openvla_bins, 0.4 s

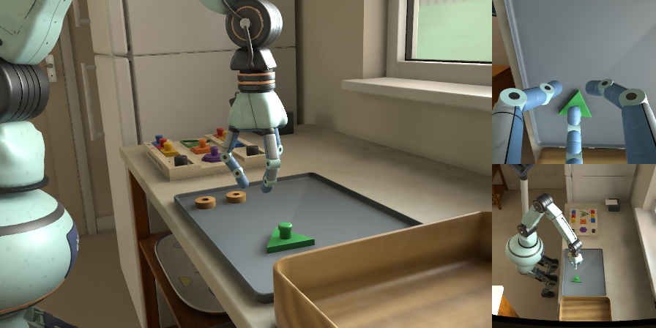R 22 27 794, 4 96 26, 99 -1 -11, 35, tips 0 -26 147, 22 13 147, -22 12 147. Base. Camera 321, -5 -96 -26

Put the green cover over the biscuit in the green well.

152 146 86 128 128 128 63 128 128 128 128 128 128 128 128 128 128 128 128
